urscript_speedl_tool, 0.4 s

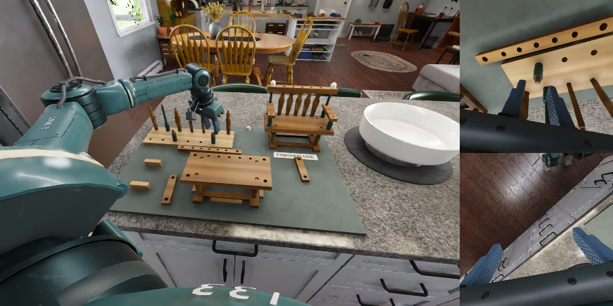R 450 97 -30, 0 100 0, -81 0 59, 110. L -64 402 611, 15 97 21, -81 0 59, 34. Base. Head 36 41. Camera 504, 0 65 76, 100 0 0

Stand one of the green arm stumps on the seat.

speedl(in_tool([0.000, 0.000, 0.000, 0.00, 0.00, 0.00]), a=5) # right
rq_move(0) # right
speedl(in_tool([0.004, -0.002, 0.021, 0.00, 0.00, 0.00]), a=5) # left
rq_move(176) # left
set_base([0.000, 0.000, 0.000])
set_head([0.00, 0.00])
